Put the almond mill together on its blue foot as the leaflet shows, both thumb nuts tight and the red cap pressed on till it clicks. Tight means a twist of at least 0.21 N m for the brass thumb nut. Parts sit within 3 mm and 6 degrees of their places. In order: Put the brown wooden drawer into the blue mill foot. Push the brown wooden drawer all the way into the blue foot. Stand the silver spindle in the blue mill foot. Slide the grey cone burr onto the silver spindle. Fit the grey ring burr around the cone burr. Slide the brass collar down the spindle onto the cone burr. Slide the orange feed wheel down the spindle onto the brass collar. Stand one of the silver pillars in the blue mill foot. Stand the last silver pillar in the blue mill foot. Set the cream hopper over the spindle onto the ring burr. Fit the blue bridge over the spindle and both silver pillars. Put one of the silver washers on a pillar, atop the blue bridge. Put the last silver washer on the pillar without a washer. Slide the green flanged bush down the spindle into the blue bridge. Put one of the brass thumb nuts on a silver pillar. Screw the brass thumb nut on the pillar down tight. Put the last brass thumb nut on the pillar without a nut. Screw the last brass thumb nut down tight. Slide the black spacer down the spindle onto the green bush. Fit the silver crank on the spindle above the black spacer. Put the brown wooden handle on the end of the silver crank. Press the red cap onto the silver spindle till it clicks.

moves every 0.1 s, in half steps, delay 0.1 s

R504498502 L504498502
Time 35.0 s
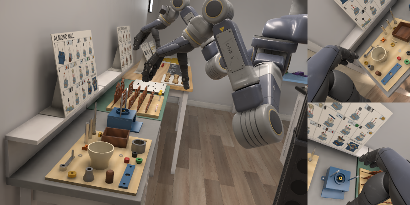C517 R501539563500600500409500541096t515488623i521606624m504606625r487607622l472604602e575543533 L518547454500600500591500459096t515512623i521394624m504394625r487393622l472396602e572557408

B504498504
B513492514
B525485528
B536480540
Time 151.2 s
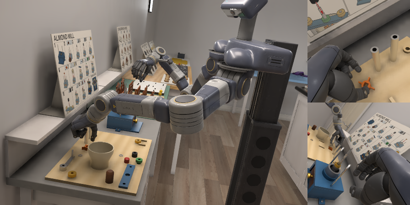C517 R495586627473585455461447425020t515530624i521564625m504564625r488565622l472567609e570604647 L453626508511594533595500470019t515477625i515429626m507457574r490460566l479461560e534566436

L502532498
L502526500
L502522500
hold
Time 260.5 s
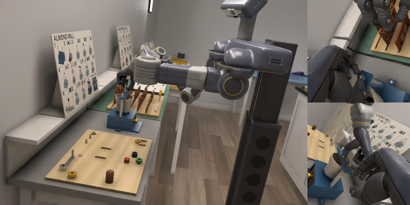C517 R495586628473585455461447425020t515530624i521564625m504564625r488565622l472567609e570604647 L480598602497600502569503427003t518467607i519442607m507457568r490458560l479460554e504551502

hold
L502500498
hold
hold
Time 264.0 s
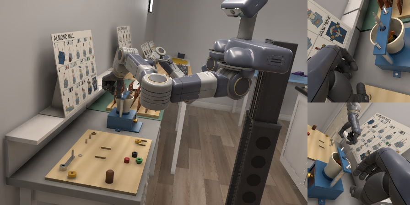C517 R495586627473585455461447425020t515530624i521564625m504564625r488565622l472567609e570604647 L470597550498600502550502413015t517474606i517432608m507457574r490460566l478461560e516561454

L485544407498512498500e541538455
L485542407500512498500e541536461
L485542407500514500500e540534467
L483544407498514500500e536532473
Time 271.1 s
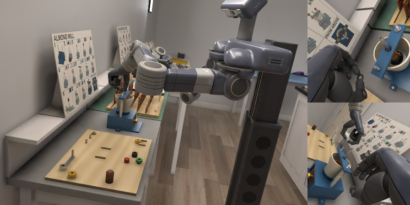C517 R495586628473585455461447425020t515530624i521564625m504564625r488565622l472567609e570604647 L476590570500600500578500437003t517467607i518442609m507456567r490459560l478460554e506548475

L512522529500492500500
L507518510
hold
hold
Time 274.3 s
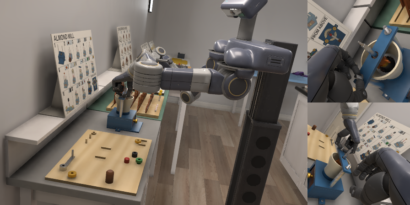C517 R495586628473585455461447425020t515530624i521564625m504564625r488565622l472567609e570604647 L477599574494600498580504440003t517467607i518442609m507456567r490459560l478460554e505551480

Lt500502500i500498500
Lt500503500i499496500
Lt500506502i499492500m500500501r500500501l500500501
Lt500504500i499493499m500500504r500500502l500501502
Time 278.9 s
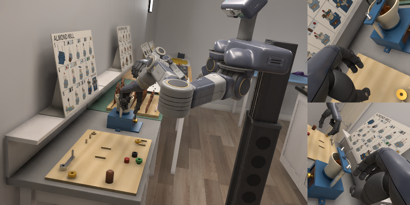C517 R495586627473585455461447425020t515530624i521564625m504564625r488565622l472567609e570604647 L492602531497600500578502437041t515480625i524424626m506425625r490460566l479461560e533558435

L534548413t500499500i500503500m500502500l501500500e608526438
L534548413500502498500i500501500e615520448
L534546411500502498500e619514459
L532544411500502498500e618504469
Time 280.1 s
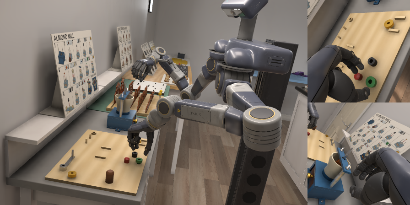C517 R495586627473585455461447425020t515530624i521564625m504564625r488565622l472567609e570604647 L506622492500600500575500434038t515479625i524427626m506427625r490460566l479461560e580562420

hold
hold
hold
L502500502
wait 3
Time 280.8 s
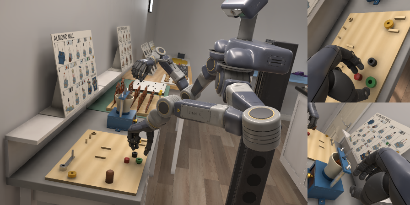C517 R495586627473585455461447425020t515530624i521564625m504564625r488565622l472567609e570604647 L506622492500600500575500434038t515479625i524427626m506427625r490460566l479461560e580562420

L502516500500502500500
L502534500
L500536500500502500500
L502530498
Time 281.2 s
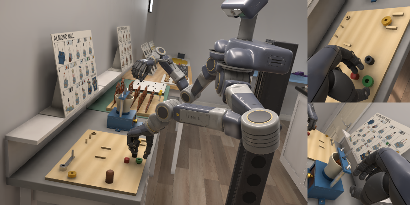C517 R495586627473585455461447425020t515530624i521564625m504564625r488565622l472567609e570604647 L506628492500600500574500433038t515479625i524427626m506427625r490460566l479461560e580565421

L502524500
L502520500
L502512500
hold
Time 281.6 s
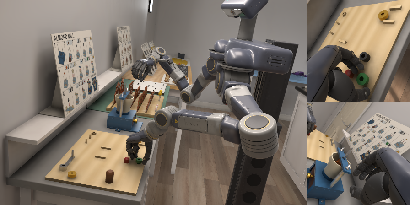C517 R495586627473585455461447425020t515530624i521564625m504564625r488565622l472567609e570604647 L506633492500600500574500433038t515479625i524427626m506427625r490460566l479461560e580568421

hold
Lt500495500i500505500m500504500
Lt500494500i500506500m500505500
Li500506500m501505500
Lt499495500i500506500m501505500
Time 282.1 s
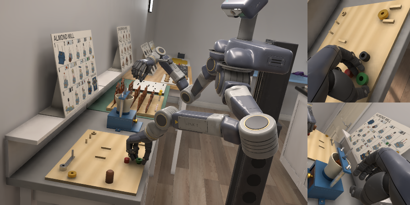C517 R495586627473585455461447425020t515530624i521564625m504564625r488565622l472567609e570604647 L506632492500600500574500433027t516474625i524433626m506432625r490460566l479461560e580568421

Lt499495500i500506500m500505500
Lt500495500i500506500m500505500
Lt500500499i500501500m500506500
Lt501496499i499503499m500501499
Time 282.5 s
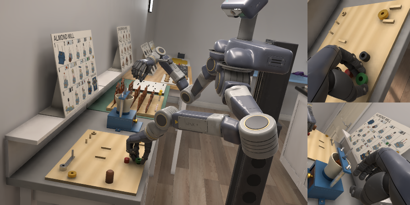C517 R495586627473585455461447425020t515530624i521564625m504564625r488565622l472567609e570604647 L506632492500600500574500433021t515472625i524437626m507437626r490460566l479461560e580568421

Lt501491497i499504498m500502498r500500499l500500499
Lt501488497i499505498r500500497l500500497
Lm500503499
Lt501491498r500500497l501500497
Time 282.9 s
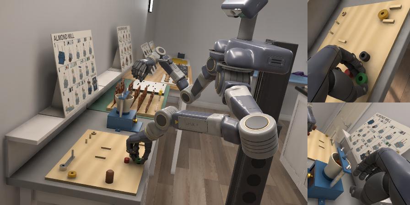C517 R495586627473585455461447425020t515530624i521564625m504564625r488565622l472567609e570604647 L506632492500600500574500433019t515471624i524437625m507436625r490460563l479461557e580568421

Li499506499m499504499r500500497l501499497
Lt501491498
Lt501490498r500500497l500500498
L502494500i499506498m500504498l500500498
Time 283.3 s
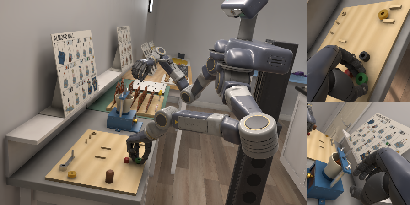C517 R495586627473585455461447425020t515530624i521564625m504564625r488565622l472567609e570604647 L506632492500600500574500433019t515471624i524437626m506437625r490460560l479460554e580568421

L502474500r500499497l500500498
L500454506l500499498e489472493
L494452529500496500500t501489497e466484496
L488458553500490500500m500504499r499499499l500499499e440504502
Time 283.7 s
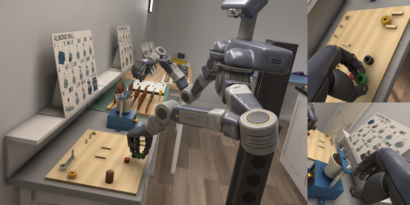C517 R495586627473585455461447425020t515530624i521564625m504564625r488565622l472567609e570604647 L505625495500600500575500434019t515471624i524438626m506437625r490459557l479460552e577565420

L481456574500488500500t501488497i499506498l500499499
L478452584500490500500
L476448588500490500500i499507498m500505498r500499499
L478448586500490500500l500499500
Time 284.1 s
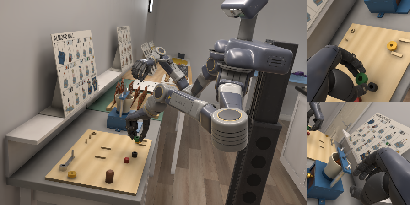C517 R495586627473585455461447425020t515530624i521564625m504564625r488565622l472567609e570604647 L500614512500600500580500440019t514470624i524438625m506437625r490458556l478459551e554567425

L480448586500490502500r500499499e378482555
L478446586500488502500t501488497e380470565
L478446586500488500500e389472574
L478448586502490500500e404468581
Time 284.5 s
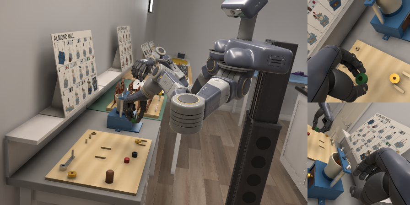C517 R495586627473585455461447425020t515530624i521564625m504564625r488565622l472567609e570604647 L495603531500600500585500447018t514470624i524438626m506437625r490457556l478458551e528562440

L480448586502490500500
L480446584500488500500
L478446584500488502500
Re498500498 L478446584500488502500e449456596
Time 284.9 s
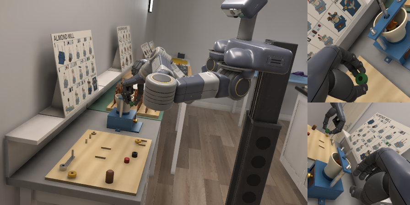C517 R495586627473585455461447425020t515530624i521564625m504564625r488565622l472567609e570604647 L490591551500600500589500455018t514470624i524438626m506437625r490457556l478458551e511554460

Re498500498 L480448584500490502500e459454597
L480448584500490500500e469462598
L478448584500490500500e479462594
L478452584502490502500
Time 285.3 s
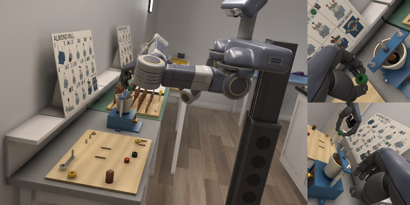C517 R495586628473585455461447425020t515530624i521564625m504564625r488565622l472567609e570604647 L485580570501600500593499462018t514470624i524438626m506437625r490457556l478458551e505544482

L478466584502490502500
L480482578500488502500
L486504555500490502500
L492520533e502502534
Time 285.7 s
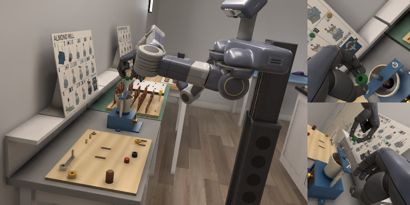C517 R495586628473585455461447425020t515530624i521564625m504564625r488565622l472567609e569604647 L481576587500600500595500470018t514470624i524438625m506437625r490457556l478458551e504541501

L495518512e501502514
Le500502502
hold
hold
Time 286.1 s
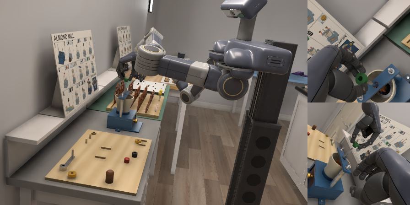C517 R495586627473585455461447425020t515530624i521564625m504564625r488565622l472567609e569604647 L480578589500600500595500470018t514470624i524438625m506437625r490457556l478458551e504541502

L504498498500498500500
hold
L502498498
hold
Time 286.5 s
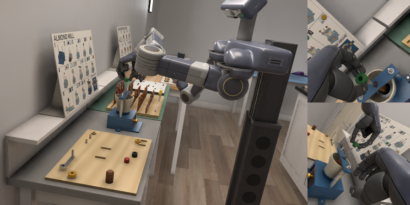C517 R495586628473585455461447425020t515530624i521564625m504564625r488565622l472567609e569604647 L480578589500600500596500471018t514470624i524438625m506437625r490457556l478458551e504541503

hold
hold
L502498496
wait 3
L502504496502500500500
L502512494504500500500
L502518496
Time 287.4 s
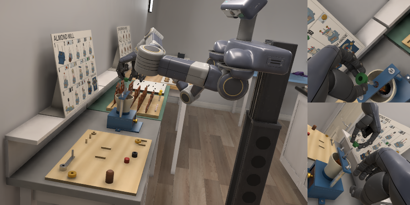C517 R495586628473585455461447425020t515530624i521564625m504564625r488565622l472567609e569604647 L480579588500600501596500471018t514470624i524438625m506437625r490457556l478458551e504542501

L502520496
L502522498500500498500
L500522498500500496500
L498520498500500494500
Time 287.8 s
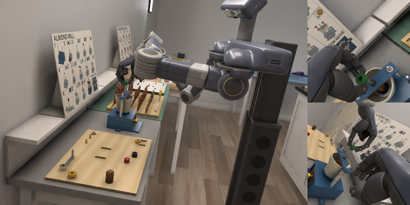C517 R495586628473585455461447425020t515530624i521564625m504564625r488565622l472567609e569604647 L480584588501600502596499471018t514470624i524438625m506437625r490457556l478458551e504545501

L498516498498500494500
L500510498498500496500
L502506498500500498500
L504504498
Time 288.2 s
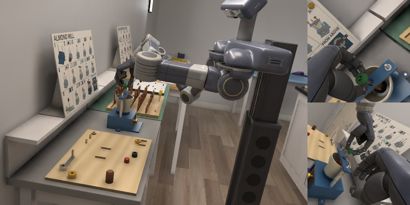C517 R495586628473585455461447425020t515530624i521564625m504564625r488565622l472567609e569604647 L479587588505600500596496471018t514470624i524438625m506437625r490457556l478458551e504547502

L506504498502500504500
L508504495503500508500
L506504496503500508500
hold
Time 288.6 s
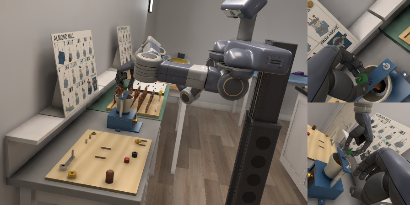C517 R495586628473585455461447425020t515530624i521564625m504564625r488565622l472567609e569604647 L480588588501600502596499471018t514470624i524438625m506437625r490457556l478458551e504548500

L502500498500500502500
hold
hold
L502508498
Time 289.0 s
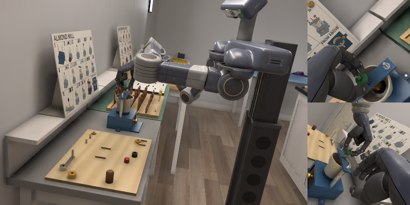C517 R495586628473585455461447425020t515530624i521564625m504564625r488565622l472567609e569604647 L480589588500600502596500471018t514470624i524438625m506437625r490457556l478458551e504548500

L502518496
L502522496
L502518498e500502496
L502512498e500500496
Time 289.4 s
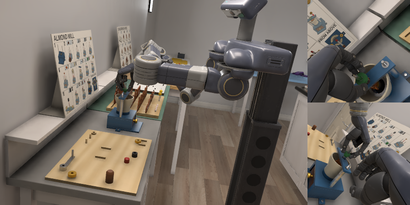C517 R495586628473585455461447425020t515530624i521564625m504564625r488565622l472567609e569604647 L480593588500600502596500471018t514470624i524438625m506437625r490457556l478458551e504549500

L502506498
L502508498
L502506498
hold
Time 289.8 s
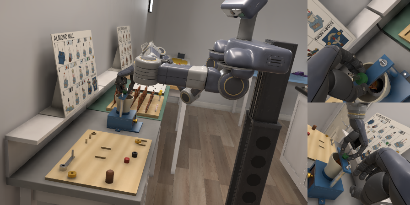C517 R495586628473585455461447425020t515530624i521564625m504564625r488565622l472567609e570604647 L480595588500600502596501471018t514470624i524438625m506437625r490457556l478458551e504550500

L502504496
hold
hold
L502502500496500500500
L502500500494500500500
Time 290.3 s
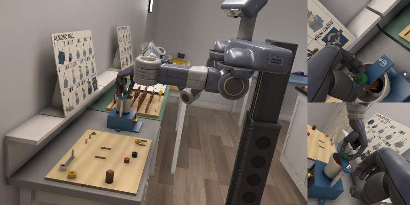C517 R495586628473585455461447425020t515530624i521564625m504564625r488565622l472567609e569604647 L480595588500600501596501471018t514470624i524438625m506437625r490457556l478458551e504550501

L502500498498500498500
L500500496502500496500
L498500494504500496500
L500500494506500498500
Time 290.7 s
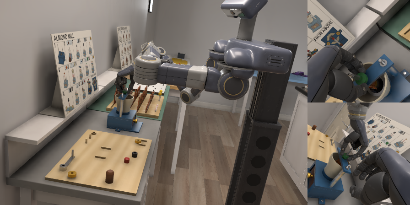C517 R495586628473585455461447425020t515530624i521564625m504564625r488565622l472567609e569604647 L479594588502600501596498471018t514470624i524438625m506437625r490457556l478458551e504550500

L504502494506500502500
L506502494504500506500
L506502496502500506500
L506502498498500506500
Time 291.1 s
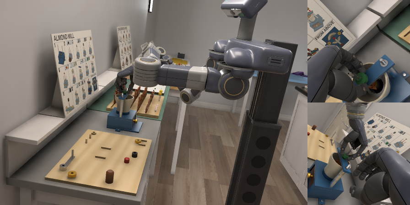C517 R495586628473585455461447425020t515530624i521564625m504564625r488565622l472567609e569604647 L480594588499600505596502471018t514470624i524438626m506437625r490457556l478458551e503551498

L506502500494500504500
L504502502494500500500
L502502502494500498500
L500502502496500496500
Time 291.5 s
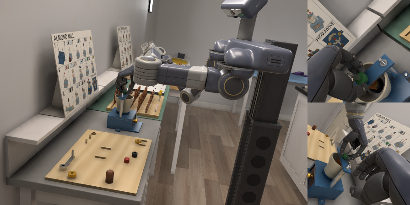C517 R495586628473585455461447425020t515530624i521564625m504564625r488565622l472567609e569604647 L480594588498600501596502471018t514470624i524438625m506437625r490457556l478458551e504550501

L500504498500500496500
L502504494504500498500
hold
L502504496502500500500
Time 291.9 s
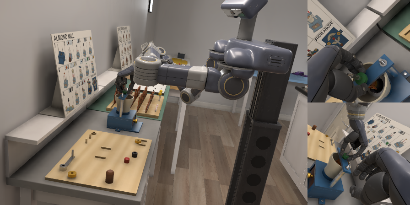C517 R495586628473585455461447425020t515530624i521564625m504564625r488565622l472567609e569604647 L480595588500600502596501471018t514470624i524438625m506437625r490457556l478458551e504550500

hold
hold
L504494498
L504486496
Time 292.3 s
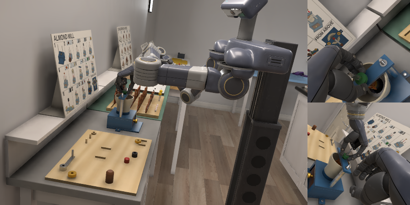C517 R495586628473585455461447425020t515530624i521564625m504564625r488565622l472567609e569604647 L480594588500600502596501471018t514470624i524438626m506437625r490457556l478458551e504550500

L502486498
hold
hold
hold
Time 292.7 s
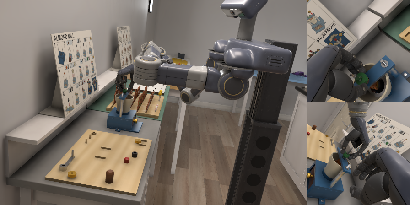C517 R495586628473585455461447425020t515530624i521564625m504564625r488565622l472567609e569604647 L480593588500600502596501471018t514470624i524438626m506437625r490457556l478458551e504550500

Lt502488497i498508498m500504499
hold
hold
L502500498
L502502498
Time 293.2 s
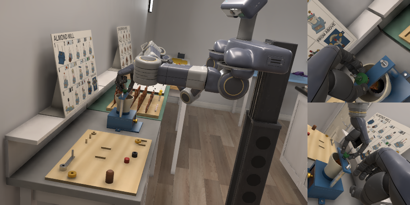C517 R495586628473585455461447425020t515530624i521564625m504564625r488565622l472567609e569604647 L480593588500600502596501471019t514470624i523438626m506436625r490457556l478458551e504550500

L502504498
L502506498
L502506498
L502504498
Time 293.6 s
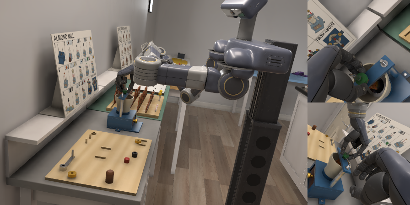C517 R495586628473585455461447425020t515530624i521564625m504564625r488565622l472567609e569604647 L480594588500600502596501471019t514470624i523438626m506436625r490457556l478458551e504551500

L502504498e500500498
L502506498e500498498
hold
hold
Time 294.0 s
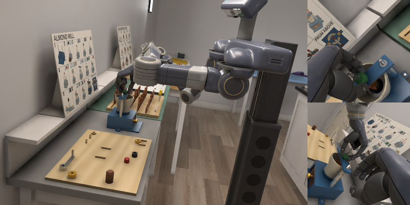C517 R495586628473585455461447425020t515530624i521564625m504564625r488565622l472567609e570604647 L480595588500600502596501471018t514470624i523438626m506437625r490457556l478458551e504550500

L502504500498500498500
L502502502496500498500
L500502500
L500502496500500496500
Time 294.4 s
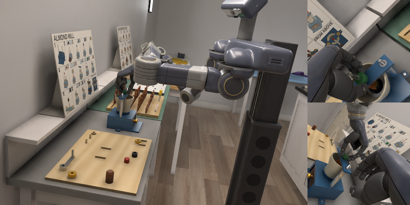C517 R495586628473585455461447425020t515530624i521564625m504564625r488565622l472567609e569604647 L480594589500600501596500471018t514470624i523438626m506437625r490457556l478458551e504550501

L500502494504500496500
L499502492506500498500
L501502492506500502500
L506502494504500504500
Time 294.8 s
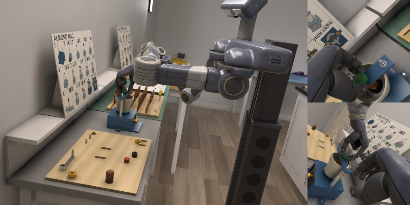C517 R495586628473585455461447425020t515530624i521564625m504564625r488565622l472567609e569604647 L479594588502600504596499471018t515470624i523438626m506437625r490457556l478458551e504551499

L506502496500500506500
L506502498498500506500
L506502500496500504500
L504502500494498500500
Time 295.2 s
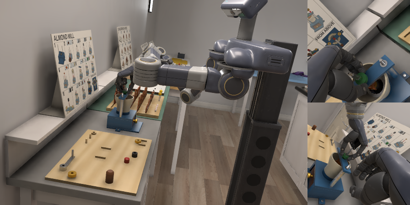C517 R495586628473585455461447425020t515530624i521564625m504564625r488565622l472567609e569604647 L480594588498600504595503470018t515470624i523438626m506437625r490457556l478458551e504551499

L502502500494498498500
L500502502496500496500
L500504498500500496500
L502506494504500498500
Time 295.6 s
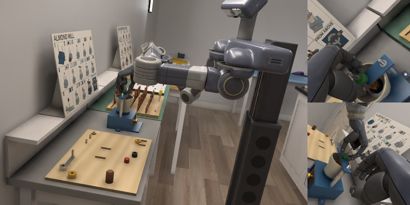C517 R495586628473585455461447425020t515530624i521564625m504564625r488565622l472567609e569604647 L480594589500600501596501471018t515470624i523438626m506437625r490457556l478458551e504550501

hold
L502506496
hold
hold
L502496496500500500500
